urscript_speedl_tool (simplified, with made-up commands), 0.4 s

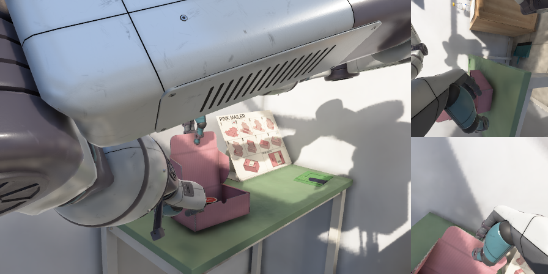R -37 222 1049, -8 99 13, -59 -15 80, 14, tips 21 32 153, 30 66 155, 6 66 154. L -69 363 769, -36 64 68, -88 0 -47, 59, tips 21 -18 153, 30 -98 155, 6 -98 154. Base. Camera 1267, 1 21 98, 100 -3 0

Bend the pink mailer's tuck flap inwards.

right: speedl(in_tool([0.000, -0.012, 0.018, -0.67, 0.00, 0.01]), a=5)
right: rq_move(255)
right: set_thumb([0.010, 0.091, -0.032])
right: set_index([-0.003, -0.052, -0.028])
right: set_middle([0.002, -0.025, -0.014])
left: speedl(in_tool([0.000, 0.000, 0.000, 0.00, 0.00, 0.00]), a=5)
left: rq_move(126)
left: set_thumb([0.000, 0.000, 0.000])
left: set_index([0.000, 0.000, 0.000])
left: set_middle([0.000, 0.000, 0.000])
set_base([0.000, 0.000, 0.000])
